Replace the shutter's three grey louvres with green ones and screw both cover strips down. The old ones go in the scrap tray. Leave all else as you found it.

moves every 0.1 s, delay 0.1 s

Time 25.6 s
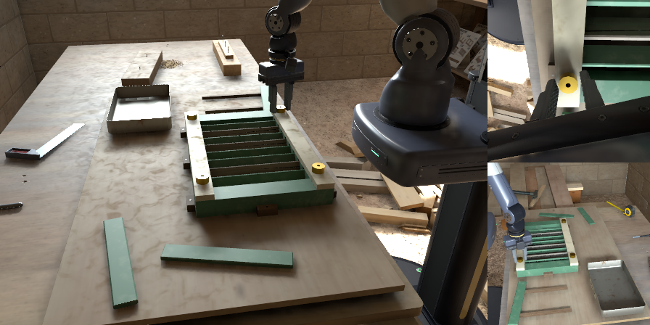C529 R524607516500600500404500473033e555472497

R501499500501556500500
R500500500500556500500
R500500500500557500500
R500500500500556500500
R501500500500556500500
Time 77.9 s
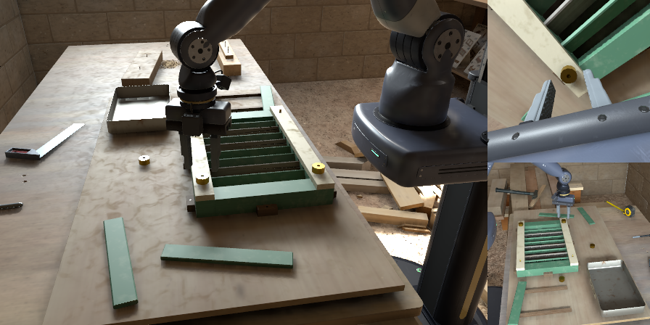C529 R480600426500600500598500478043e537483449

R500514501
R501517501
R501514501
R501509500
hold
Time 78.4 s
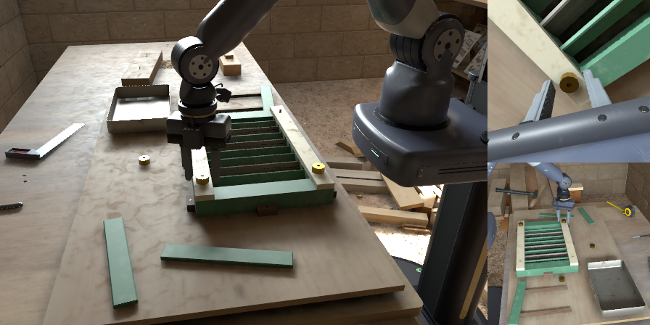C529 R480608426500600500598500478043e533487448

R501499501
R501499501500500500460
R501499501500500500460
R501499501500500500460
R500499501500500500467
hold
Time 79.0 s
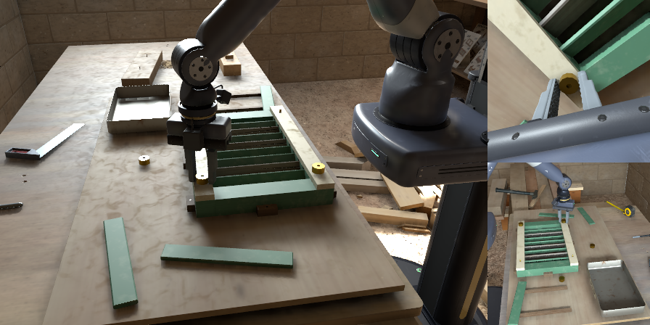C529 R480607426500600500598500478024e533487448

hold
R500499501500497500500
R500499501500478500500
R500499501500458500500
R501499501500449500500
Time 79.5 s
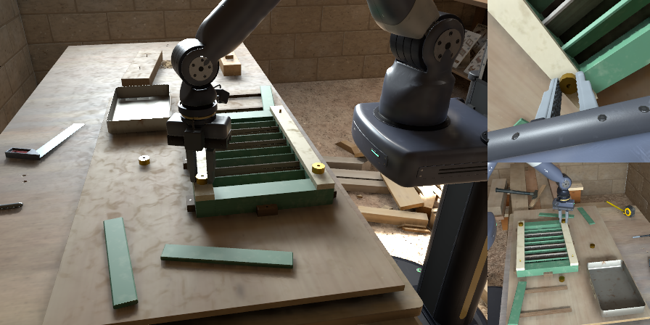C529 R480607426500600500600500500023e533487447

R501499501499448500500
R501499501499447500500
R501499501500447500500
R501499501500448500500
R501499501500448500500
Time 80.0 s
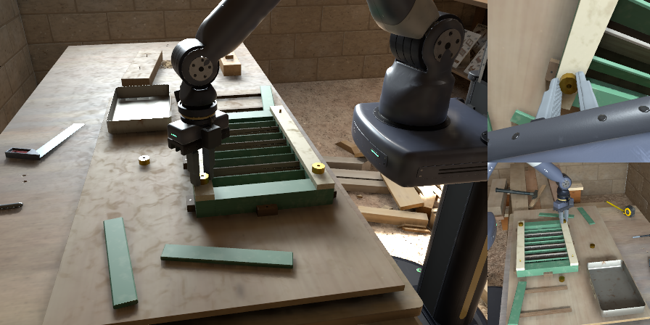C529 R480607426500600500556500583023e533487447

R501499501500447500500
R501499501500448499500
R501499501500448499500
R501499502500448499500
R501499502500447499500
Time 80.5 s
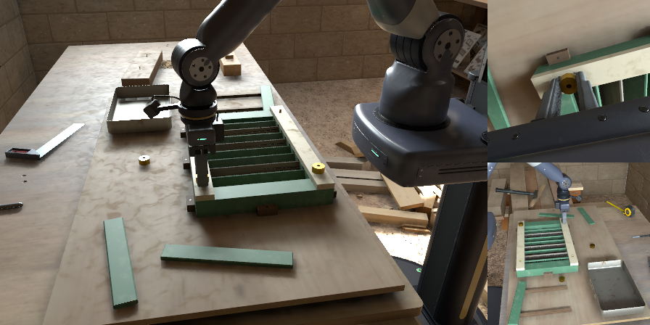C529 R480607426500600500463500593023e533487447

R501499502500446499500
R501499502500447499500
R501499502500447499500
R501499502499448499500
R501499502499447499500
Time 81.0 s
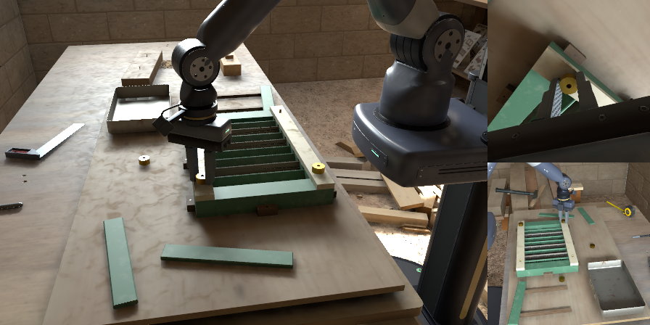C529 R480607426500600500402500520023e533487447

R501499502500447500500
R501499502500447500500
R500499502500448500500
R500499502500447500500
R500499502500447500500
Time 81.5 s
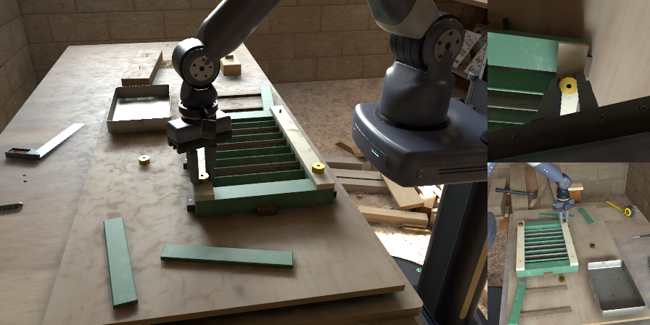C529 R480607426500600500430500429023e533487447

R500499502500448500500
R500499502500447500500
R500499502500451499500
R500499502500469499500
hold
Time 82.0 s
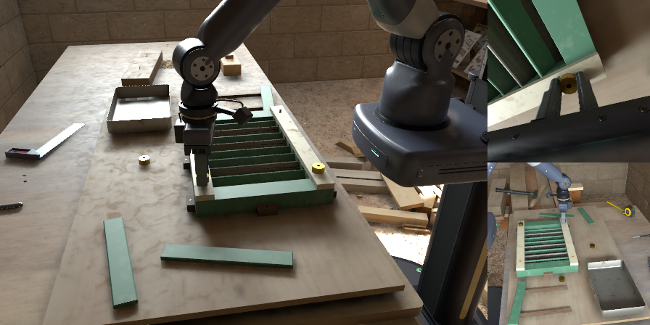C529 R480607426500600500514500401023e533487447

hold
hold
R500499501500500500510
hold
hold
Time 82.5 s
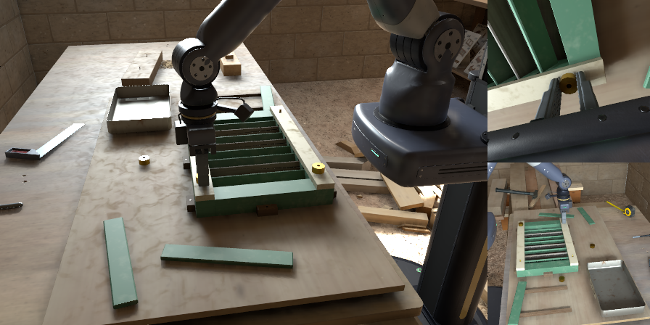C529 R480607426500600500518500402028e533487447

hold
R500500501500513500500
R500500501500535500500
R501499501500550500500
R501499501500555500500
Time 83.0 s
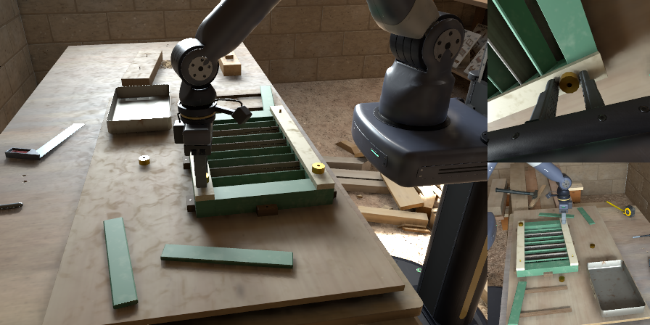C529 R480607426500600500485500401033e533487448

R501499501500557500500
R501499500500556500500
R501499500501556500500
R501499501501556500500
R501500501500556501500
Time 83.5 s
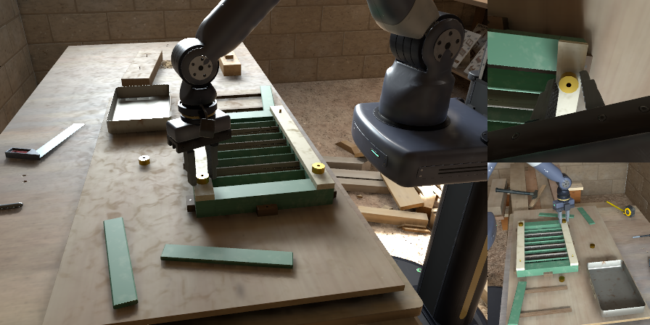C529 R480607426500600500407500464033e533487448

R501499501500556501500
R500499500500556500500
R500499500500556500500
R501500501500555500500
R501499501500556500500
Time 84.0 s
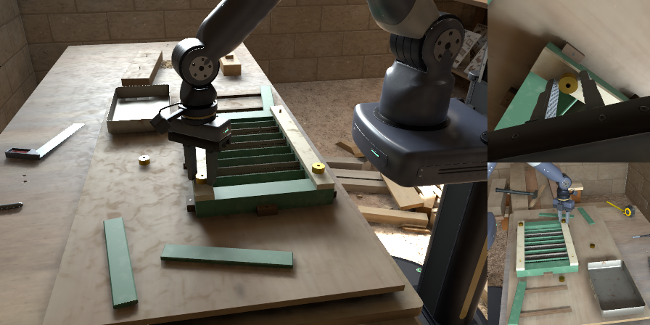C529 R480607426500600500422500562033e533487447

R501499501500557500500
R500499501500556500500
R501499501500555500500
R501499501500556500500
R501500500500556500500
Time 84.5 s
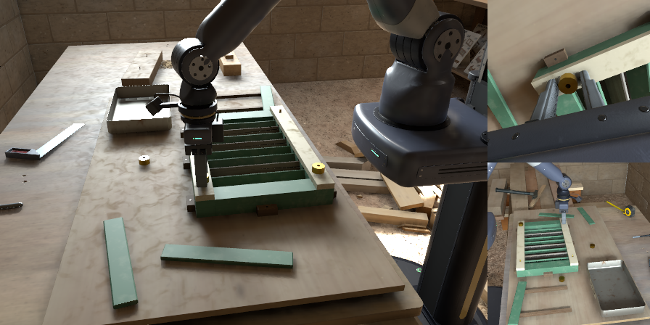C529 R480607427500600500515500599033e533487448

R500500500500557500500
R501499501501556500500
R501499501501556500500
R501499500500557501500
R501499501500555501500
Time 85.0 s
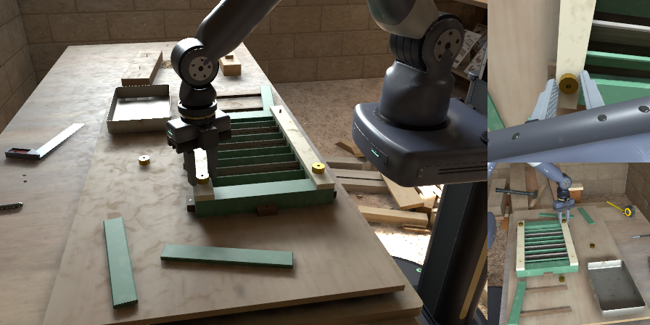C529 R480607426500600500593500536033e533487447

R501499501500555500500
R500499501500557500500
R500500501500544500500
R501500501500521500500
hold
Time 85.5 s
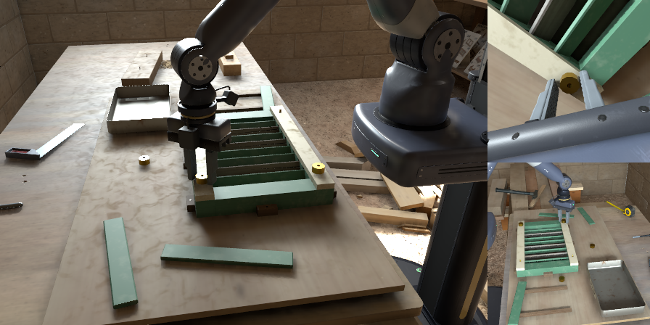C529 R480607427500600500586500449033e533487448

hold
R501499500500499500467
hold
hold
hold
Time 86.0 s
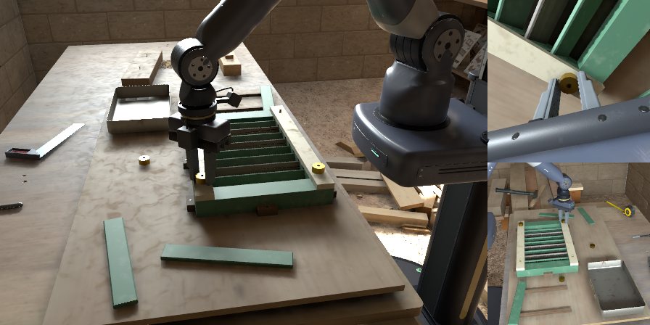C529 R480607426501600500585500448024e533487447

hold
hold
R500499501500488500500
R500499501500466500500
R500499501499450500500
R501499501499444500500
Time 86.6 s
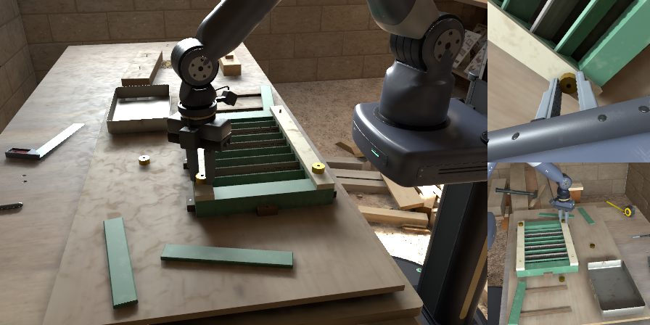C529 R480607426500600500598500479023e533487447

R501499501499444500500
R501499501499445500500
R501499501499445500500
R501499501500443500500
R501499501500443500500
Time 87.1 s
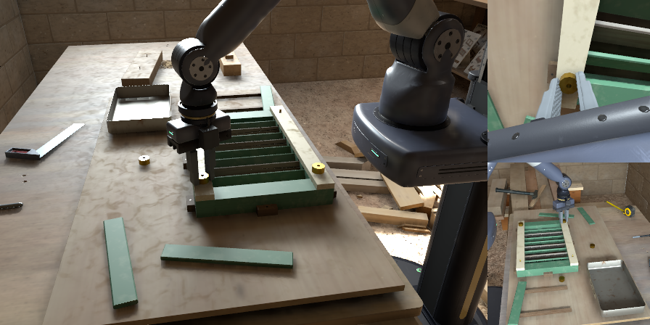C529 R480607426500600500568500574023e533487447

R501499501500444500500
R501499501500444499500
R501499501500444499500
R501499502500444500500
R501499502500444500500
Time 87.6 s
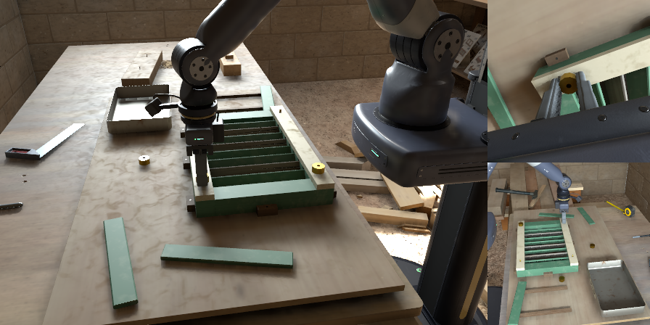C529 R480607426500600500470500595023e533487447

R501499502500444499500
R501499502500445499500
R501499502500444500500
R501499502500443500500
R501499502500444499500
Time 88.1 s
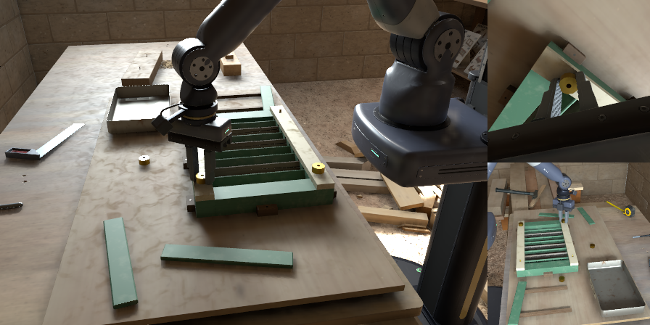C529 R480607426500600500405499531023e533487447

R501499502500445499500
R501499502499444499500
R501499502499444499500
R500499502500445500500
R500499502500444500500
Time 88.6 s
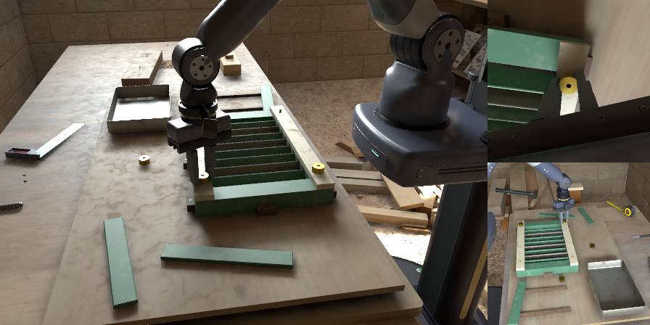C529 R480607426500600500433500426023e533487448

R500499502500444500500
R500499502500443500500
R500499502500456500500
R500499501500478500500
hold
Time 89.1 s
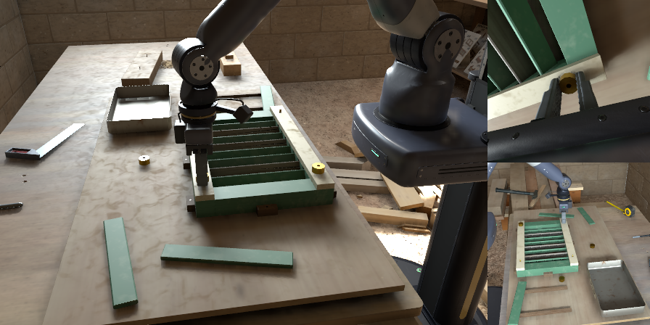C529 R480607426500600500516500401023e533487448

hold
R500499501500500500510
hold
hold
hold
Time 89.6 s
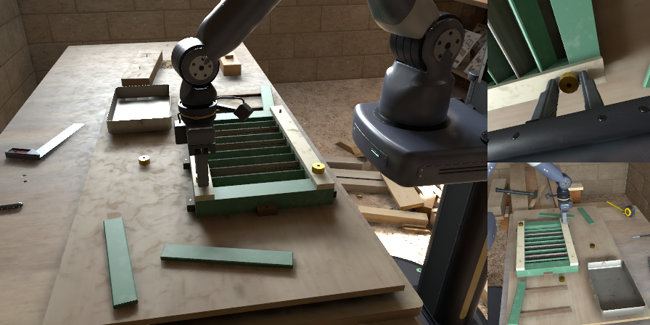C529 R480607426500600500518500402033e533487448

R501499501500504500500
R501499501500524500500
R501499501500544500500
R501500501500554500500
R501500501500556500500
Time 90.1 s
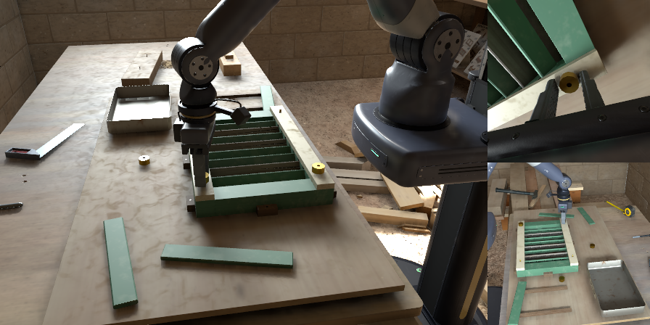C529 R480607426500600500474500403033e533487448

R501499501500556500500
R501499500500557500500
R501499500501556500500
R501499501501556500500
R500499501500555500500
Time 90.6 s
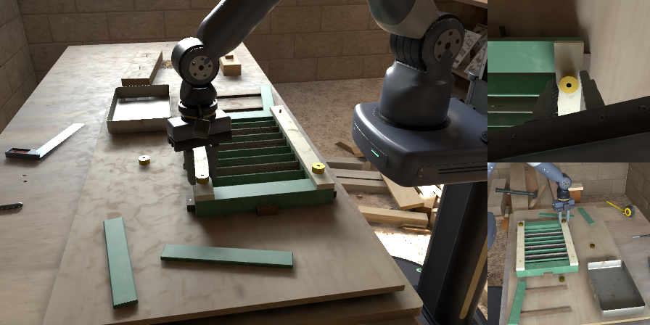C529 R480607426500600500403500474033e533487447

R500499501500556501500
R501500501500556500500
R501499500500556500500
R501499501500556500500
R501499501500556500500
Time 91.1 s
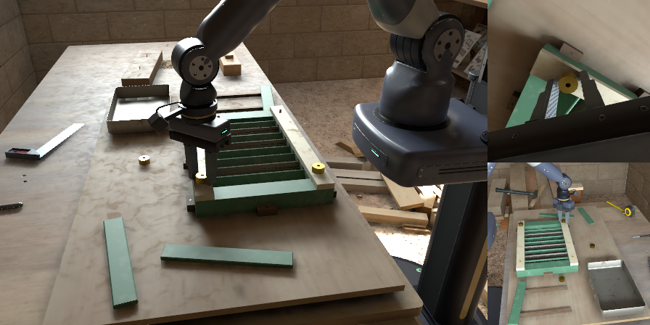C529 R480607426500600500429500571033e533487448

R501500501500556500500
R500499500501556500500
R501499500501556500500
R501499501500556500500
R501500501500556501500
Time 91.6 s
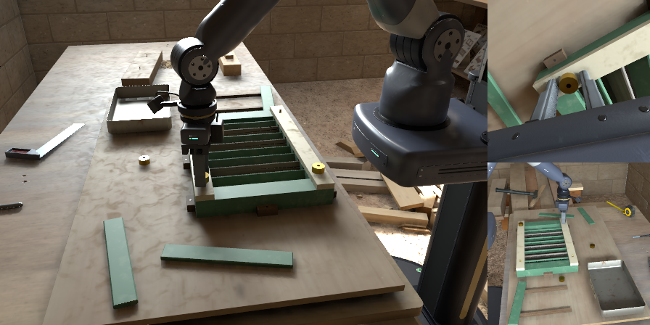C529 R480607426500600501526499597033e533487447

R500499501500555501500
R501499500500556500500
R501499501500556500500
R501500501500556500500
R501499501500556500500
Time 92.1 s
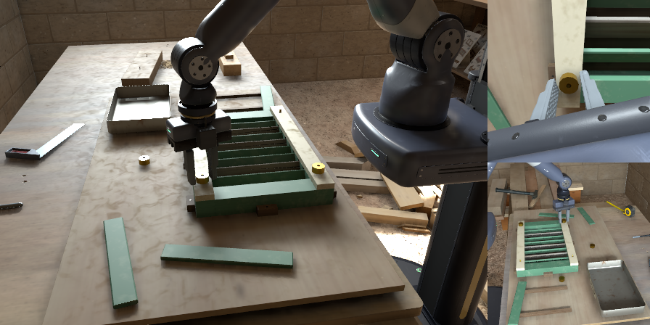C529 R480607426500600500597500526033e533487448

R501499501500555500500
R500499501501552500500
R500500501501533500500
R501500500500512501500
R501499500
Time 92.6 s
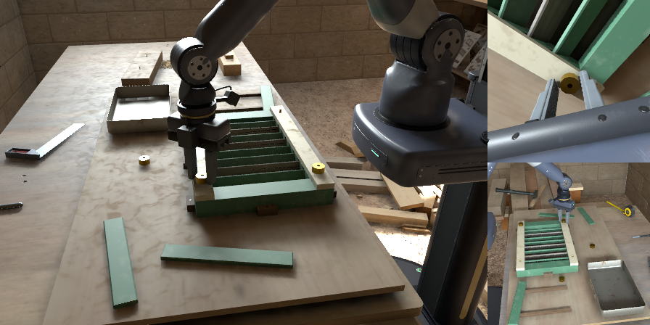C529 R480607427501600500585500448033e533487448

R501499500500500500467
hold
R501499501
hold
R501499501500496500500
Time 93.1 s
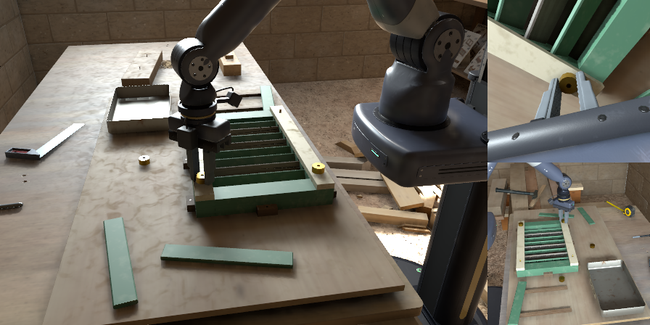C529 R480607426500600500585500447023e533487447

R501499501500477500500
R501499501499456500500
R501499501499446500500
R501499501499445500500
R501499501499444500500
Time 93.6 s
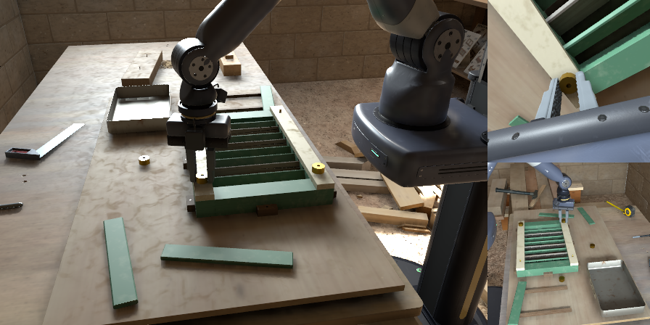C529 R480607426500600500600500510023e533487447

R501499501499444499500
R501499501500444499500
R501499501500444500500
R501499501500444500500
R501499501500444499500
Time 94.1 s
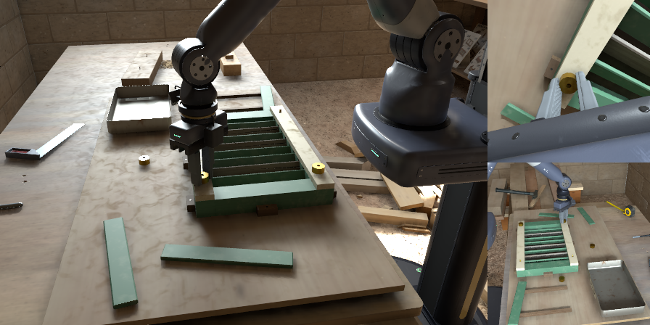C529 R480607426500600500541500591023e534487447

R501499501500444499500
R501499501500444499500
R501499501500443500500
R501499502500444500500
R501499502500445499500
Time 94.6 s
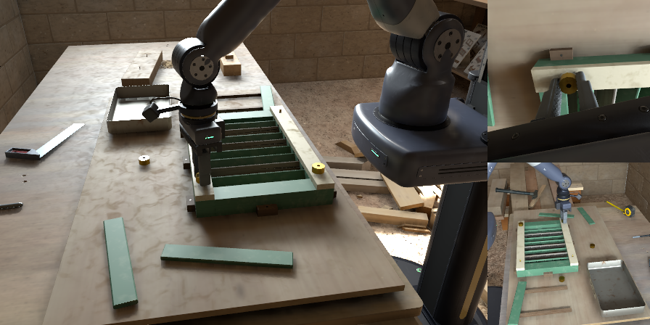C529 R480607426499600500441500581023e534486447

R501499501500445499500
R501499501500444500500
R501499501500444500500
R501499501500444499500
R501499501500443499500
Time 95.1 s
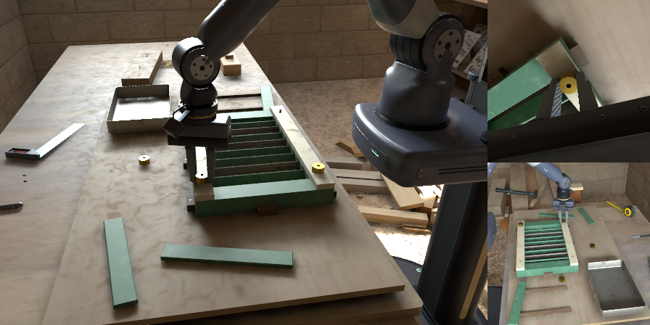C529 R480607426499600500400500490023e534487447

R501499502500445499500
R501499502500445499500
R501499501500444499500
R501499501500443499500
R501499501500443499500
